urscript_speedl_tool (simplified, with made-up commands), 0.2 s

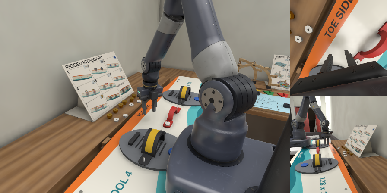R 30 407 731, 0 100 0, 89 0 45, 41. Base. Camera 477, 1 42 91, 100 -3 0

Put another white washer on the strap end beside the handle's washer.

speedl(in_tool([0.189, -0.150, 0.020, 0.01, -0.02, -0.20]), a=5)
rq_move(161)
set_base([0.000, 0.000, 0.00])
